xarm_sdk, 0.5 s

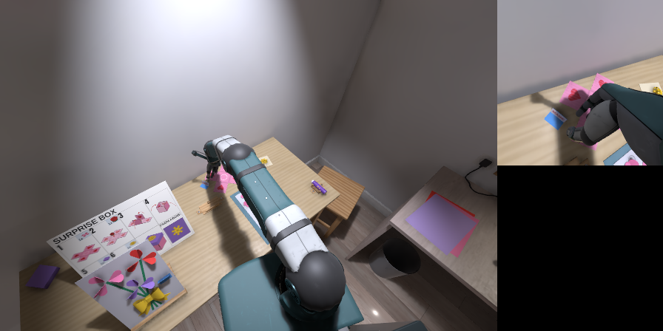R 692 172 64, -33 42 -85, 69 -50 -52, 14, tips 15 26 124, 15 68 125, 6 43 74. Base. Camera 13 152 962, 61 -17 -78, -28 -96 0
arm.set_servo_cartesian([692.2, 171.8, 63.6, -148.4, -7.0, 49.6])
arm.set_gripper_position(125)
arm.move_thumb(15.3, 26.4, 124.0)
arm.move_index(15.2, 67.8, 125.5)
arm.move_middle(5.8, 43.2, 74.3)
base.move(0.0, 0.0, 0.0)

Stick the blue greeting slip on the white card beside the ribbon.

arm.set_servo_cartesian([700.1, 180.9, 54.0, -148.3, -7.0, 48.4])
arm.set_gripper_position(47)
arm.move_thumb(14.4, 31.9, 125.0)
arm.move_index(15.3, 59.6, 125.7)
arm.move_middle(5.7, 43.1, 74.4)
